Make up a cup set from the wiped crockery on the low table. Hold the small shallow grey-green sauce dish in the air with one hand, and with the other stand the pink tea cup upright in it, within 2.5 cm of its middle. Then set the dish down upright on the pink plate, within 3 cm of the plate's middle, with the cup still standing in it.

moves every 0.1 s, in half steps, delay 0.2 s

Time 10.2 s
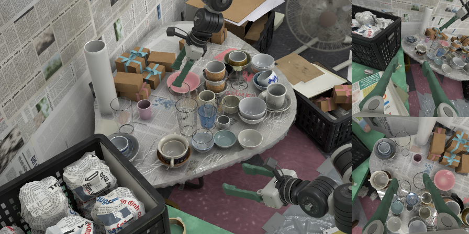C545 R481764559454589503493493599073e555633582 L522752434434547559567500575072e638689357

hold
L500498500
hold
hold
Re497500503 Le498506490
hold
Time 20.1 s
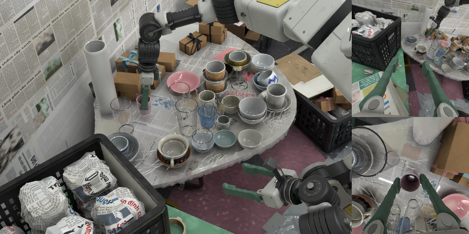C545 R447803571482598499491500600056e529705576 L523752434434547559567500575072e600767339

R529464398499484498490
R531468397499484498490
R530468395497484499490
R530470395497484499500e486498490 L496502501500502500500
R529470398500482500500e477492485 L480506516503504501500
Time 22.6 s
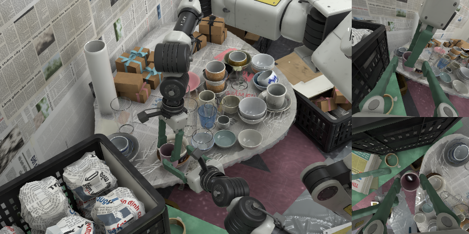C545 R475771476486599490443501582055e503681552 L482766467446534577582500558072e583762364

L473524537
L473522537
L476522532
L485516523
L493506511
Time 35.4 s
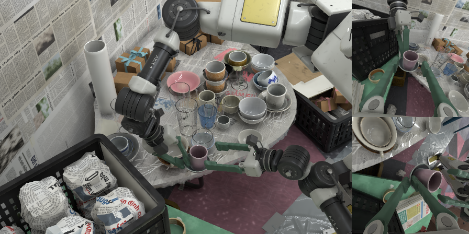C545 R488787477549587503587450506004e491678518 L509771472416534543546500589067e600771371

hold
R499496503 L501498497
R489482521500490500500 L510496480
R478466544500480500500 L519496459
R469458560500472500500 L527494439e520508444
R466464570500468500500 L534492428e523506434
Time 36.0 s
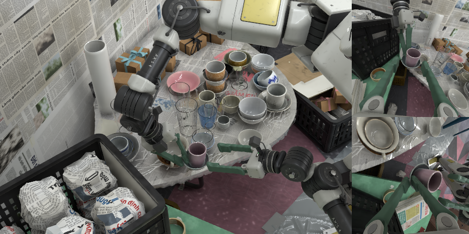C545 R486785480549587506586451511004e491677518 L511771469416534543546500589067e602771369

R465478568500464500500 L535492426e528504430
R468490565500462500500 L532494431e529502434
R471496561500462500500 L526496444e524500449
R471498560500462500500 L519498459e519498463
R469500560498462501500 L509498478e510498481
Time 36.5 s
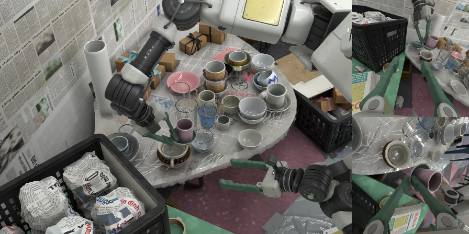C545 R478779497545587519579451537004e491669517 L519769451416534543546500589067e608773352

R469500560499462503500 Le503500497
R471500560499462503500
R470498558500462500500
R470498558500464500500
R471498560501464502500
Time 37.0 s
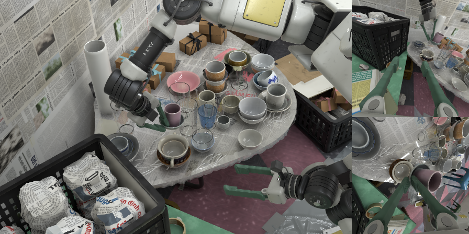C545 R470779513535588532561453563004e492665517 L521769447416534543546500589067e611773347

R471498561499462503500
R471498561498462501500
R476500564500464500500
R479500565501464502500
R482498568499462503500
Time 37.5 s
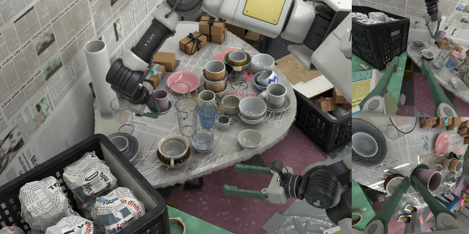C545 R462779529522589540536454581004e494663523 L521769447416534543546500589067e611773347

R488496572498462501500
R494498577498462501500
R500500581498464501500e542512598
R510500588500464500500e555526612
R519500593501464502500e571534621
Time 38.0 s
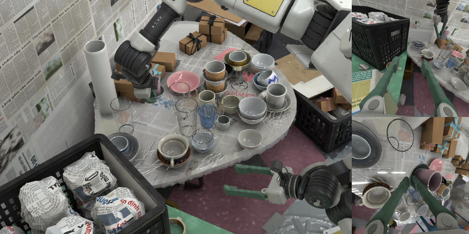C545 R458779549506590544507456590004e500662541 L521769447416534543546500589067e611773347

R529500592501468502500e585542622
R536498589498474501500e596550612 Le500500500
R546500587500478500500e603554601
R552500585500480500500e608554586
R555498582500482500500e611550572
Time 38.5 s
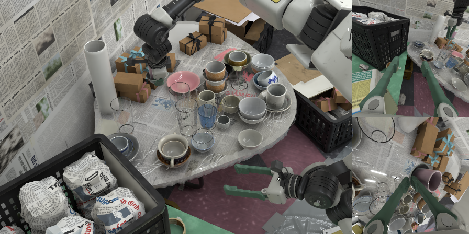C545 R465779573492590542481457588004e520672572 L521769447416534543546500589067e611772346

R555498582501484502500
R557502581503484501500
R555508580500484500500e604516541 Le499500503
R549528576500486500500
R543550572503488501500
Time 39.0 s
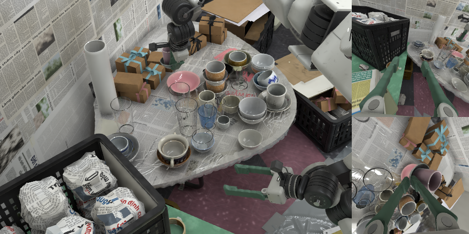C545 R480779595485590540467457584004e549684592 L521769447416534543546500589067e611772346

R527572550501492502500
R510588526
R501596515
R500592511
R499576504
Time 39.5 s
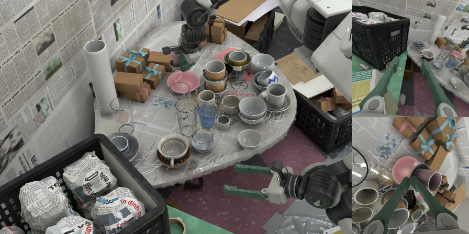C545 R487796608482590539461457582004e561685595 L521769447416534543546500589067e611772346

R500558500
R501532497
hold
hold
R499498498
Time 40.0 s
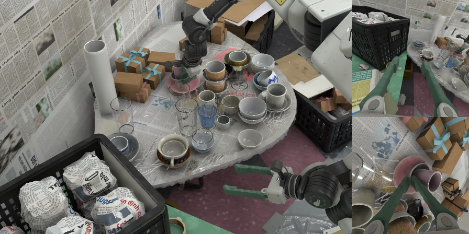C545 R487812610482590539461457582004e551686592 L521769447416534543545500589067e611773347

hold
hold
R500518500
R499538498
R497540499
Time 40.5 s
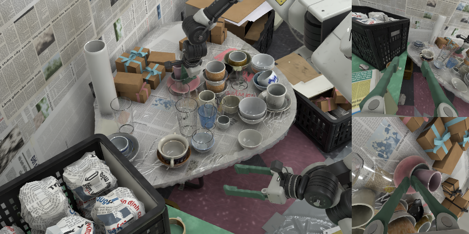C545 R487812609482590538461457582004e551686592 L521769447416534543545500589067e611772347

R500528500
R500512500
hold
hold
R500502500
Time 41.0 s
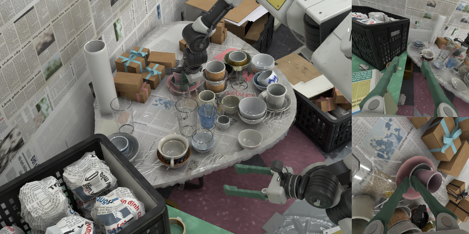C545 R487820609482590539461457581003e545688589 L521769447416534543545500589067e611772347

R500502500500500500510
R500502500500498500506
hold
hold
R502498499
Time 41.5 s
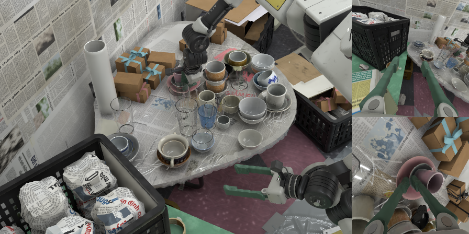C545 R487820609481590539461457581011e545688589 L521769447416534543546500589067e611772347

R502488495
R505474490
R504460488
R505450490500502500504
R502434493
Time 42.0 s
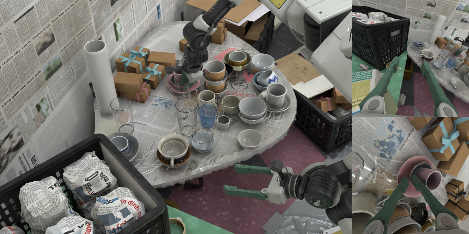C545 R488816608481590539461457581012e547687590 L521769447416534543546500589067e611772347

R501416497500500500506
R502406499
R502406499
R500424500 L500500500
R500446500
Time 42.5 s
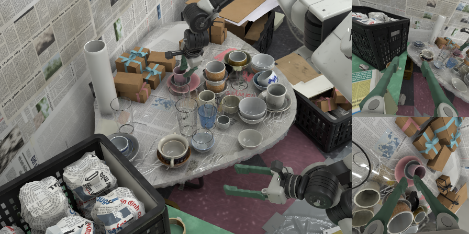C545 R489796606481590538461457581018e560684595 L521769447416534543546500589067e611772346

R500472500
R500490500500500500503
R498500501500500500503
R498500501500500500503
R500500500
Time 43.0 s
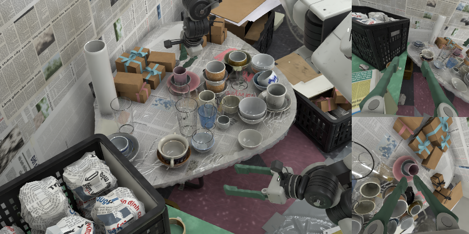C545 R489786606481590538461457581019e565682597 L521769447416534543546500589067e611773347

hold
hold
hold
hold
hold
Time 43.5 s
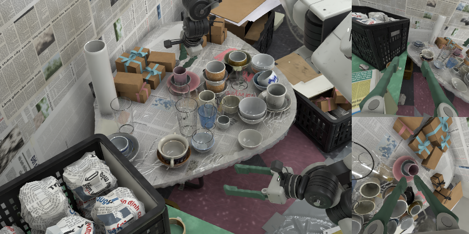C545 R489786606481590538461457581021e565682597 L521769447416534543546500589067e611773347

hold
hold
hold
hold
hold
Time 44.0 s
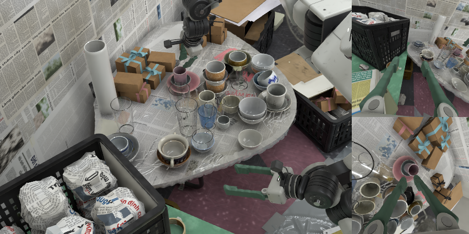C545 R489786606481590538461457581021e565682597 L521769447416534543546500589067e611773347

done
